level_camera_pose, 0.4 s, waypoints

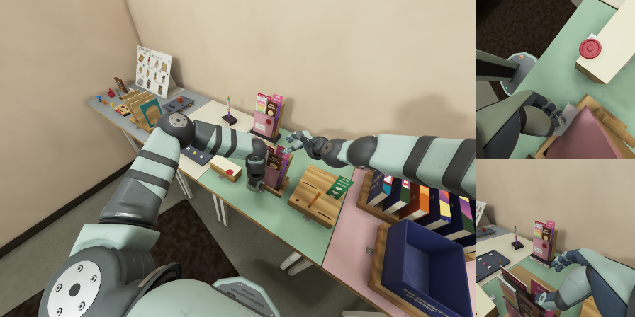R 171 408 421, -57 75 34, 47 -4 88, 50, tips 12 8 104, 20 70 105, 5 71 105, -9 34 55. L 83 614 410, 43 69 59, 40 -73 56, 0, tips 14 -38 103, 17 -47 104, 3 -45 104, -9 -48 94. Base. Camera 672, 0 75 66, 100 0 0
R543602355443575534547496588050t500500500i500500500m500500500r500500500 L521653353543569559540427556000t500500500i500500500m500500500r500500500 B500500500

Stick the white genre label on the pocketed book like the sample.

L521653352543568559542427554000t502491496i501505499m500503499r499496502
